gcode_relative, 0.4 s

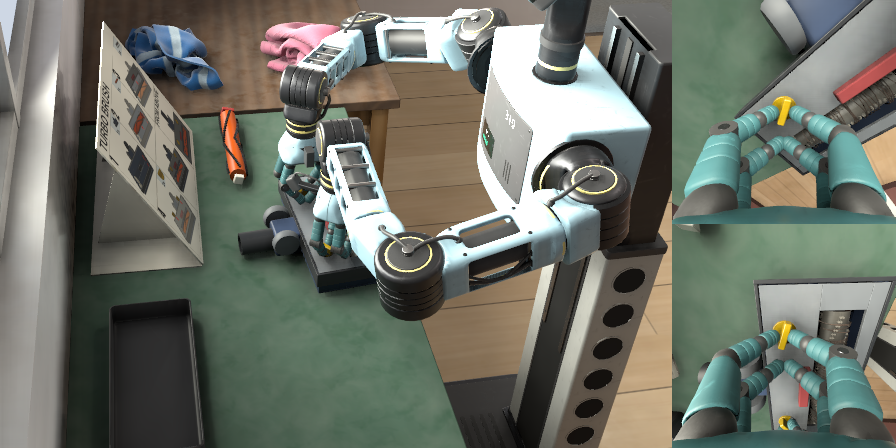R 409 -182 867, 0 0 -100, -100 -9 0, 7, tips 19 -12 131, 19 11 130, -19 7 129, -19 -7 129. L 376 -21 865, 0 0 -100, -58 -82 0, 10, tips 19 13 131, 19 -13 131, -19 -5 128, -19 5 128. Base. Camera 635 1158 1905, -16 -76 -63, -98 18 4

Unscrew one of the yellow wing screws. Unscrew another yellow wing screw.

T1 G91 G1 X-10.6 Y-7.4 Z0.2 A0.3 B0.1 C40.4 S0.0
T2 G91 G1 X0.4 Y-15.4 Z0.2 A0.1 B-0.1 C46.5 S0.0
